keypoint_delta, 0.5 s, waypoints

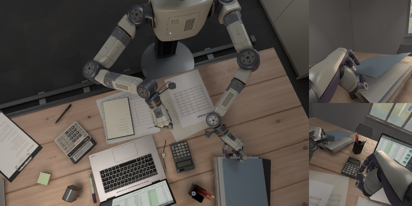R 82 992 169, 39 91 -17, 19 -25 -95, 0, tips 18 35 106, 19 55 108, 7 44 66, -10 42 60, -22 41 54. L 390 1065 2, 14 59 -80, -76 58 29, 18, tips 17 -24 106, 17 -70 107, 6 -43 74, -10 -40 66, -21 -39 59. Camera 1905, 0 96 26, 100 0 0

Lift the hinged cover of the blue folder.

R500500500500499501500499501t500502499i500497499m500500500r500500499l500500500 L499506518522430458520436482t500500500i500501500m500500500r499500500l500500500
